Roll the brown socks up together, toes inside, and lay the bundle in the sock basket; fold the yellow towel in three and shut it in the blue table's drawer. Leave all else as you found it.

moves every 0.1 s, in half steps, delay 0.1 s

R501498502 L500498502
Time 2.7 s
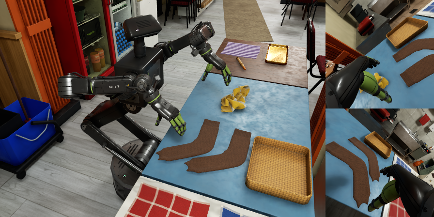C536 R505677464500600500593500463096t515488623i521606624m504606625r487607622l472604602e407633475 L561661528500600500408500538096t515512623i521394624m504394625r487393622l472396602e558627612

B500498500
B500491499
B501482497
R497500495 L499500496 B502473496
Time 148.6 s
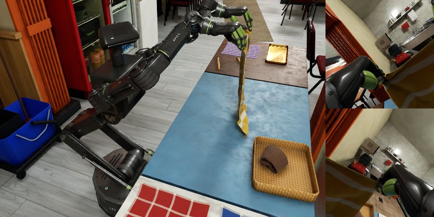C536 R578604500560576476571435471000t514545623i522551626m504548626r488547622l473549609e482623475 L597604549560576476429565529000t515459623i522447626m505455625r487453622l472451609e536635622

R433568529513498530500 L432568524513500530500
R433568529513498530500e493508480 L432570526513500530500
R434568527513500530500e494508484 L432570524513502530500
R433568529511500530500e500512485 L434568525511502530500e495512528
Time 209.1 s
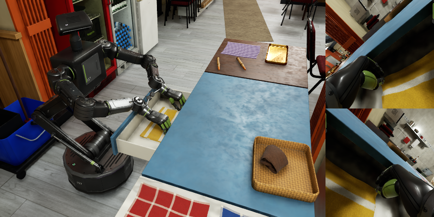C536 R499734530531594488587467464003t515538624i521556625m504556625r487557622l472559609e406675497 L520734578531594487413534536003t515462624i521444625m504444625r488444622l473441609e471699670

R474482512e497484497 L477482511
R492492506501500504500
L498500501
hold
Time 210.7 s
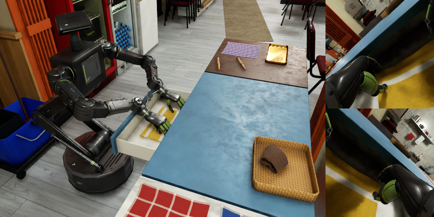C536 R498740530527596489588470464039t514520624i521574625m504573625r487574622l472576609e406678498 L518740578527595488412530536044t515483624i521424625m504424625r487424622l472421609e470702669

R523514489504500507500e519496515 L523514491502500507500
R518514492506500516500 L520516493506500516500
R512516495509500521500 L514516495509498523500
R507514496509500521500 L507514496509500521500
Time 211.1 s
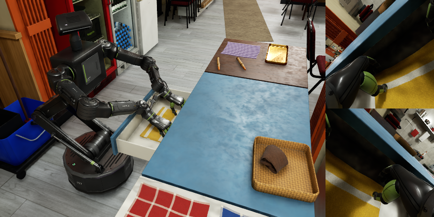C536 R503745528520598492590478463039t514520624i521574625m504573625r487574622l472576609e410677501 L522745576520598492410522537044t515483624i521424625m504424625r487424622l472421609e471701665

R504510499506500516500 L504510499506500516500
R502502500504500509500 L500502500504500509500
hold
Rt501501500
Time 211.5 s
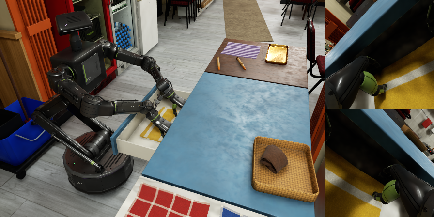C536 R504748528508600497592491462039t514520624i521574625m504573625r487574622l472576609e413677503 L523748576508600496408509538044t515483624i521424625m504424625r487424622l472421609e472699660

hold
L500500502
R500500500501500502500 L500502502501500502500
R500504500502500507500 L500502500502500507500
R500504500504500509500 L500504500504500509500
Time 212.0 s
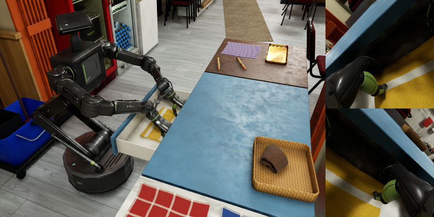C536 R504748528507600498592493462038t515521624i521574625m504573625r487574622l472576609e413677504 L523748576507600497408507538044t515483624i521424625m504424625r487424622l472421609e472699660

R500504500504500509500 L502504500504500509500
R500506502t500499500
hold
hold
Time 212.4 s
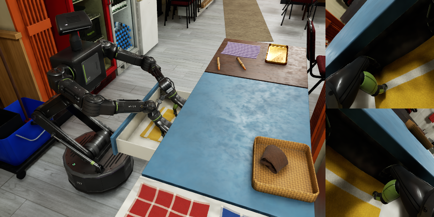C536 R504748528501600500592499462038t515521624i521574625m504573625r487574622l472576609e414677505 L523748576501600499407501538044t515482624i521424625m504424625r487424622l472421609e472698658

hold
R498504501500500502500t500504501i500495500m500495500r500494499l500495500 L498502501500500500500t500495500i500505500m500505500r500505500l500505500
R496504501501500504500 L495502503501500502500
R496504501503500505500i500495500m500495500r500494500 L495504503503500505500t500495500m500505500r500505500l500505500
R496504501503500505500t501506500i500495500m500495500r500495500l500495500 L495504503503500505500t500496500i500505500m500505500r500506500l500505500
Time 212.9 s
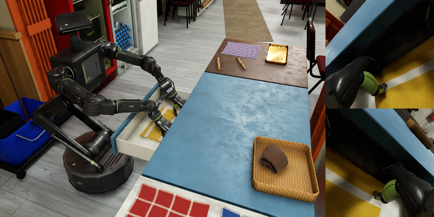C536 R504748528499600501593501462032t514523625i521570626m504570625r487569621l472572609e415676505 L523748576500600500407500538038t515480624i521427625m504427625r487427622l472425609e472698658

R494504500t501506500i500495500m500495500r500495500l500495500 L495504503501500504500t500496500i500505500m500505500l500505500
R493504502t501506500i500495500m500495500r500495500l500495500 L495504503t500496500m500505500r500506500l500505500
Rt500507500i500494500m500495500r500495500l501494500 L493504504t500496500i500505500m500505500r500506500l500505500
R494504500t501507499i500494500m500495500r500495500l501494500 L493504504t500495500i500505500m500505500r500506500l500505500
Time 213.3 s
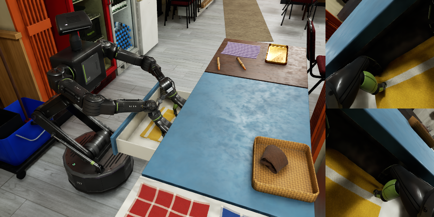C536 R503749529497600502593504462022t514527625i521564626m504564625r487563621l472567609e415676505 L522748576497600501408497538029t515477624i521432625m504433625r487433622l472431609e472698657

R494506500t501508499i500494500m500495500r500495500l500494500 L493504502t500496500i500505500m500505500r500506500l500505500
R494506500t501507500i500494500m500494500r500495500l500494500 L493506502502500500500t500495500i500505500m500505500r500506500l500505500
R493504502t500502500i500494500m500494500r500495500l500494500 L493506504t500495500i500505500m500505500r500506500l500505500
R493506502i500493500m500494500r500495500l500494500 L493506504t500495500i500505500m500505500r500506500l500505500
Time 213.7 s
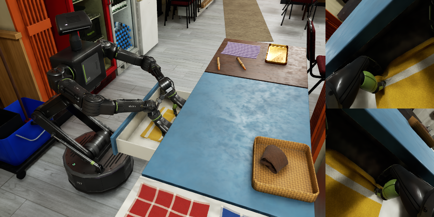C536 R502749529497600502593504462010t515533625i521558626m504558626r487557622l472559610e414676505 L521748576497600501407497538019t515472624i521437625m504439625r487441622l472437609e472698658

R494506500t500499499i500493499m500494499r500495500l500494500 L493506504t500495500i500506500m500505500r500506500l500505500
R491506502i500493498m500494499r500495500l500494500 L493506504t500494500i500506500m500505500r500506500l500505500
Ri500495498m500494499r500494500l500495500 L492506506t501494500i500506500m500505500r500506499l501505500
R493506502m500494500 L492506506t501493500i500507500m500506500r500505499l501505500
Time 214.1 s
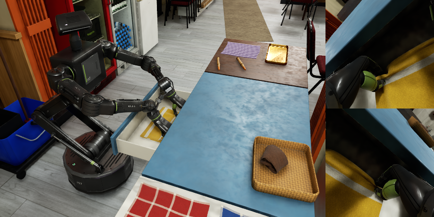C536 R501749529497600502592503462004t515532624i521550625m504552626r487551622l472552610e414676504 L520748577497600501408497538009t514468625i521443626m504444626r487448622l472443609e472698658

R493504502t502518495i499492497m501496498 Lt500492499i499508498m500506499l500505500
Rt504534486i498484493m501493495 Lt500497499i499509498m500507499l500505500
R496506501t506545476i497477488m502489492 Lt501486496i499509497m500504498
Ri497476487 L497506503t503470488i498517493m501508496
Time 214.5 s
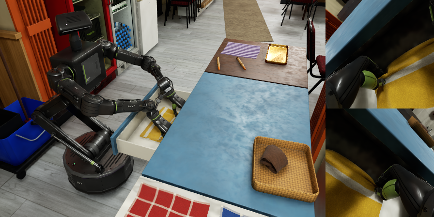C536 R501749529497600502592503462000t515535624i521549625m504550626r487547622l472549610e414676504 L519748577497600501408497538004t515466626i521446626m504448626r487453621l472450609e472698659

Rt507542476 Lt506455477i497524488m501511493
Ri497475486m504487493 Lt507453473i498526486m502513492
Rt507542476
Ri497474486
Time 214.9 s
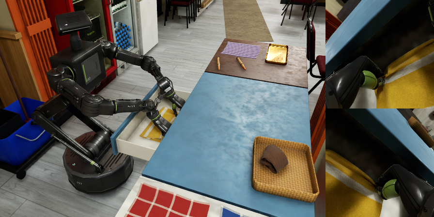C536 R501749530497600502593503462000t514536624i521549625m501550625r487547622l472549610e414676504 L519748577497600501408496538000t514464625i521448626m501449626r487453621l472451609e472698659

Rm504486493 Lt507454473
Rt507542476i496474486 Lt507453473i497527486m504514493
R496504499t507543476
R494500500 L497500505
R491492502m503485492 L495494505i497528486m503515492
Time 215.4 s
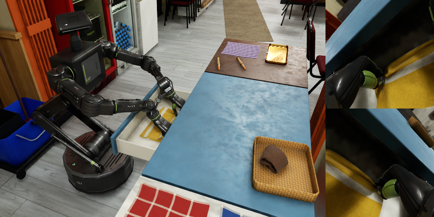C536 R501749530497600502593503462000t515537624i521549625m502550626r487547622l472549610e414676504 L519748577497600501408496538000t515463625i521448626m503448626r487453621l472451609e472698659

R487476503498500500500t507543475 L490480508499500498500
R480458505 L485462511t507453472m503516491
R477450509499502498500 L483450510499500496500t507452472i497527486
R479450509499500498500 L481450510m504516492
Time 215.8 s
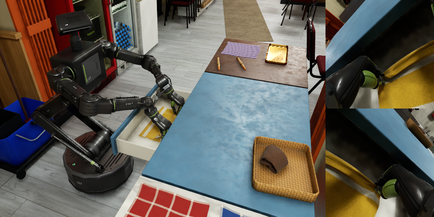C536 R498744530497600501592503462000t515537624i522549625m504550626r487547622l472549610e412674502 L517744578497600501408497538000t515464625i521449626m502449626r487453621l472451609e472698662

R484460506499500498500 L484460506499498498500
R488472505 L491472504
R493486502 L495484503m503516491
R498492501
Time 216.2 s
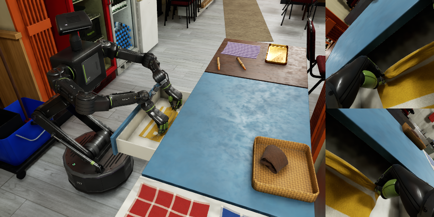C536 R495736531499600500592501462000t515537624i522549625m504550626r487547622l472549610e409670499 L514736580500600500407500537000t515464625i521449626m503449627r487453621l472451609e473695664

Re505492505 Lt507451472
hold
hold
hold
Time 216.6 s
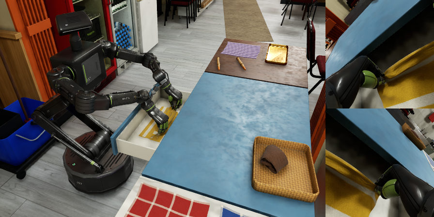C536 R495735532499600500592501462000t515537624i522549625m504550626r487547622l472549610e409668499 L514736580499600500407499537000t515464626i521449626m503449627r487453621l472451609e473695664

R488488505 L489488503502502500500
R477476511501500502500 L479476509501502502500
R463458517503500505500 L466462514501500504500e505480512
R449446524502500507500 L454452517502500507500
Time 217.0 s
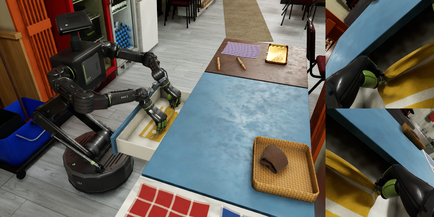C536 R491732533498600501592502462000t515537624i522549625m504550626r487547622l472549610e408667498 L511732581498600501407498538000t515464626i521449626m503449627r487453621l472451609e474694665

R439444528504500509500 L447450522506502510500
R437450528505500512500 L443454523507502514500
R435458529506500516500 L438460524506500516500
R433466530508500518500e482472491 L435470527506500516500
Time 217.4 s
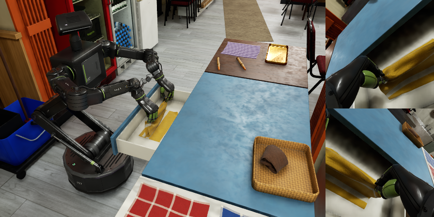C536 R478721538491600504592510462000t515537624i522549625m504550626r487547622l472549610e403661495 L499722585490599504408489538000t515464626i521449626m503449627r487453621l472451609e475689668

R434480531508498518500 L437486528508500517500
R437496528508500517500 L440500526508500517500
R444512525507500514500 L445512523506500516500
R456520520505500514500 L456518518505500514500
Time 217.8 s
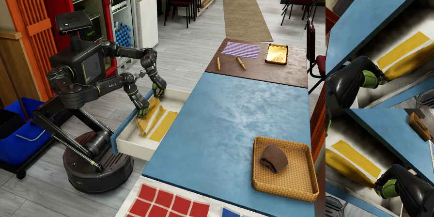C536 R464718544479597509590523463000t515537624i522549625m504550626r487547622l472549610e399657493 L486720591479597509410477538000t515464626i521449626m503449627r487453621l472451609e475689670

R479524511 L479522509
R502526499 L502526500
R526532488 L525530490
R542538482499500496500 L542534482499500496500
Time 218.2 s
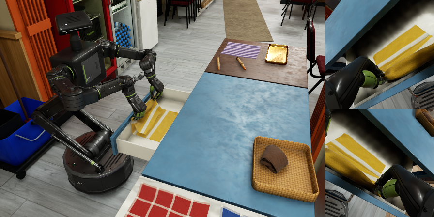C536 R461724546474596510589528463000t515537624i522549625m504550627r487547622l472549610e399660493 L483726592474596511411472537000t515464626i521449626m503449627r487453621l472451609e474692672

R553542476496500491500e518520511 L553538478496500491500e498508491
R558544473495500488500e521520514 L555540477495500488500e498508491
R558542475493500486500e521524514 L555538477495500488500
R553542476495500486500e519526513 L550536480495500488500
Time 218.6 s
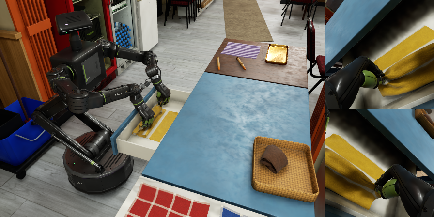C536 R472732541479597508590523463000t515537624i522549625m504550627r487547622l472549610e403664495 L493734588479597509410477537000t515464626i521449626m503449627r487453621l472451609e473694669

R547536479495500488500 L541532484495500486500
R537530485495500488500 L533528485495500486500
R532526487495500488500 L530524487495500488500
R528526488494500490500 L525522490494500490500
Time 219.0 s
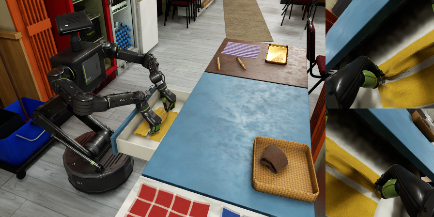C536 R483742536488599505592513462000t515537624i522549625m504550627r487547622l472549610e407670498 L504742583489599505408487538000t515464626i521449626m503449627r487453621l472451609e473697667

R521520489496500491500 L520516493496500493500
R514512493 L514510495497500495500
R507504498 L505504497
R502500500499500498500
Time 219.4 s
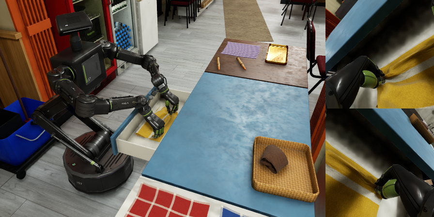C536 R488746534493600503592508462000t515537624i522549625m504550627r487547622l472549610e408673499 L508745582493600503408492538000t515463626i521449626m503449627r487453621l472451609e472699666

L498500501500500498500
hold
hold
hold
Rt506542476i496475486 L502498500498500500500t506452472m502516491l500499500
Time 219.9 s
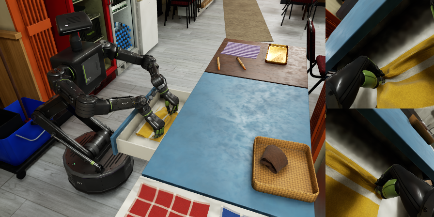C536 R488746534494600502592507462000t515537624i522549625m504550627r487547622l472549610e409674499 L508746582494600503408493538000t515463626i521449626m503449627r487453621l472451609e472699666

R500496500500500498500t504531486i498485493m501493495r500506501l499505500 L507498498t504465482i498516492m501508494r500494501l499494501
R502494499499498496500t501505497i499505499m500510499r499514501l498514501 L511498497497498495500t501492496i500496499m500492498r500488501l498485501
R505494497498498493500t500487501i500518501m500522501r499522500l499522501 L512496495498498493500t500513499i499483500m500485499r500480501l499478500
R502496499496500493500t501482501i501520500m499518499r500515499l500516500 L507498498496500493500t500517499i499481500m501481499r501486500l500484500
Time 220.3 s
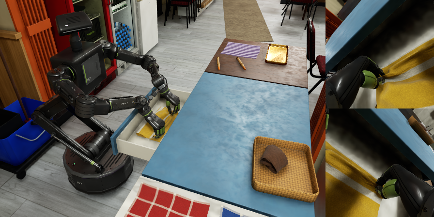C536 R489746534495600502592505462000t514538624i520552626m505553626r487552622l471554610e408674499 L510746581495600502408495538001t515462625i522447626m503446626r487447622l471445610e472700666

R500496500496500491500t500482501i501518499m500513499r501509499l501508499 L502496499494500490500t499520500i499482499r501491499l501491499
R498496501495500488500t500492500i500508499m500504499r501506500l502506499 L500496500495500488500t500508500i500493499m501493499r500493499l502495499
R498498501495500486500t500499500i500502500m500501500 L500496502495500486500m500499500e498498510
R498498500495500486500r500503500 L500498502495500486500t500498500m500501500
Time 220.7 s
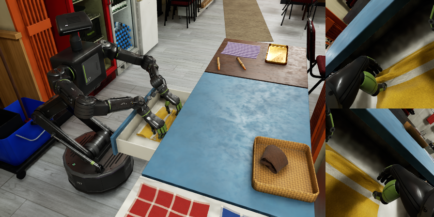C536 R490745534503600498593496462036t515521624i521572625m504572625r487570622l472572610e407674498 L511745580503600498408504538037t515479624i521427625m504428625r488431621l472428609e471701667

R500496500492500483500i500499500 L500498500494500484500l500499500
R502498500489500477500 L500498498489500477500t500499500
R504496499489500470500 L504494499487500470500
R507496498488500472500 L509496496488500472500
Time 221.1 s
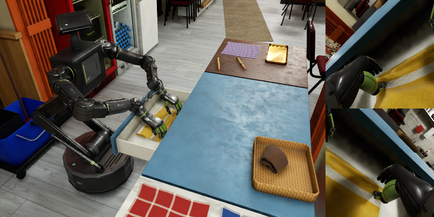C536 R491745533519598492591480463034t515522624i521571625m504572625r487572622l473574610e406677497 L513745580518598492409520537035t515478624i521428625m504428625r487428621l473426609e470702670

R511496497489500477500e500516502 L514498493489500477500
R518498492493500486500 L519500490493500486500
R521498489498500493500 L525498490498500493500
R523498489499500496500 L528498488499500496500
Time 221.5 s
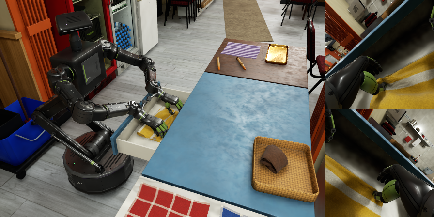C536 R495745532532594487587465465034t515522624i521571625m504572625r487572622l473574610e405681497 L517745578532594486413535535035t515478624i521428625m504428625r487428621l473426609e468706671

R523498489 L527498490499500496500
R520500493499500498500 L523498491
R514498495 L516496494499500498500
R507490498 L507490498
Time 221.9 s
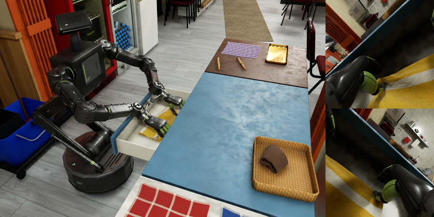C536 R500745530534593486586463465034t515522624i521571625m504572625r487572622l473574610e406682498 L523745576534593486414537535035t515478624i521428625m504428625r487428621l473426609e469706668

R500480498 L500480500e506486501
R496466501 L493468502
R490456506501500502500e498468493 L486458507501500502500
R474448512505500512500 L467448515505500512500
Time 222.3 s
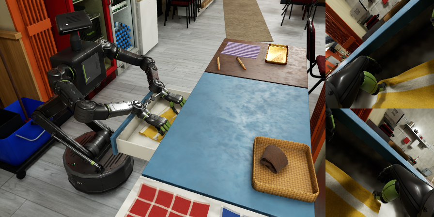C536 R500740529534593486586463465034t515522624i521571625m504572625r487572622l473574610e406680498 L522740576535593486414537535034t515478624i521428625m504428625r487428621l473426609e470703668

R458444520508500518500 L451444523507500520500
R453450521509500521500 L449450522507500520500
R461464517508500518500 L456464518508500518500
R479480509 L475480510
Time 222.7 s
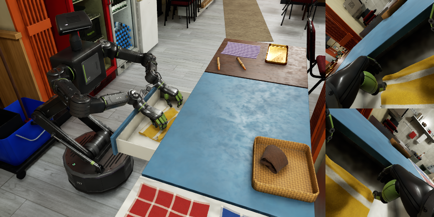C536 R492731533524597491590475464034t515522624i521571625m504572625r487572622l473574610e404670495 L514731580524597489411526536034t515478624i521428625m504428625r487428621l473426609e472698671

L491494504503500505500
hold
hold
hold
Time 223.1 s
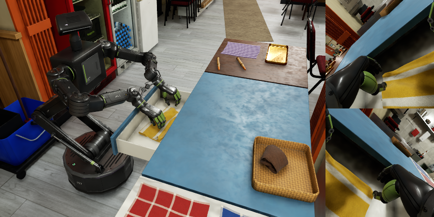C536 R489728534519598492591479463034t515522624i521571625m504572625r487572622l473574610e403669495 L510729581519598492409520537034t515478624i521428625m504428625r487428621l473426609e472696671

hold
L500496500
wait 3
R493486502501500504500 L493486502501500502500t500496500i500503500m500505500r500505500l500505500
R488470505502500507500 L488470507502500507500e508476502
R482448508505500512500e494460499 L479448511503500511500t500496500i500503500m500505500r500505500l500505500
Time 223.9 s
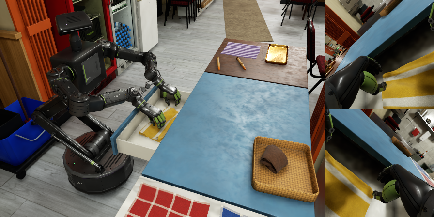C536 R489728534518598493591480463034t515522624i521571625m504572625r487572622l473574610e403668495 L510728581518598493409520537033t515477624i521429625m504429625r487429621l473427609e472696671

R475432510508500517500e494452500 L471432515506500516500t500496500i500503500m500505500r500505500l500505500
R472424512508500518500e490450500 L467424516508500518500i500503500m500505500r500505500l500505500
R472426514508500518500 L467428516508500517500t500497500i500503500m500505500r500505500l500505500
R479442509507500514500 L474444512507500514500t500496500i500503500m500505500r500505500l500505500
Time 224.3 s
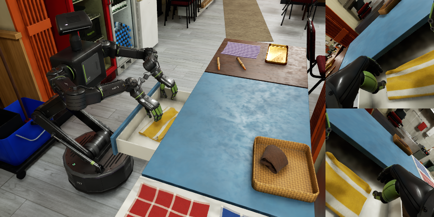C536 R485717536509600496592490462034t515522624i521571625m504572625r487572622l473574610e401659494 L505717584509599496408510538024t515472624i521432625m504435625r487435621l472433609e475687671

R486462505504500509500 L483462508504500509500i500503500m500505500r500505500l500505500
R493482502 L493482504t500496500i500503500m500505500r500505500l500505500
Lt500496500i500503500m500505500r500505500l500505500
R498498501 Lt499496500i500503500m500505500r500505500l500505500
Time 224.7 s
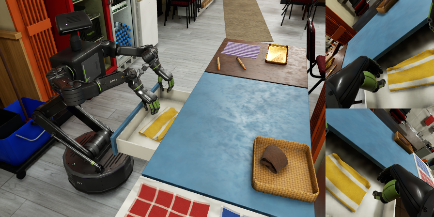C536 R480706537500600500593500462034t515522624i521571625m504572625r487572622l473574610e400654495 L500706586501600499407501538014t516468624i521436625m504442625r487442622l472440609e476683669

Lt499496500i500503500m500505500r500505500l500505500
Lt500496500i500498500r500504500
Lt500496500
Lt500496500
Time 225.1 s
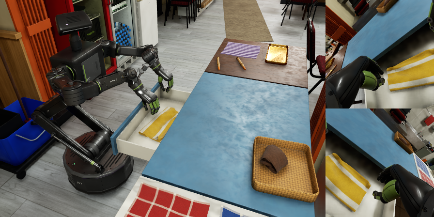C536 R480706537500600500593500462034t515522624i521571625m504572625r487572622l473574610e400654495 L500706586501600499407501538004t515463624i521439625m504448626r487448622l472446609e476683669

R495496497 L491498502t500496500
R488490491 L477498502t500498499m500501499r500499500l500499500
R476482480 L451496504499500498500t502486494i500508498m500505498l501500500
R460472463 L422496505499500496500t500498500i500504500m500501500r500501500
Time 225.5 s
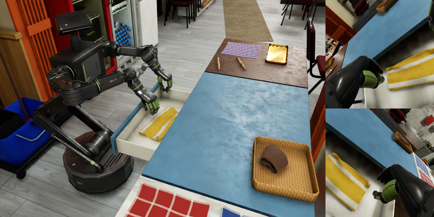C536 R479706536500600500593500462034t515522624i521571625m504572625r487572622l473574610e399654494 L498707586501600499407501538001t515459624i521436625m504449625r487449622l472447609e476683669

R448464452500502500500 L400496506499500496500r500501500l500501500e502494492
R445460449 L389496505497500495500i500501501e506466491
R443460447 L387496505498500493500i500503501e509444480
R443460447 L387498507499500496500i500504501e509436465
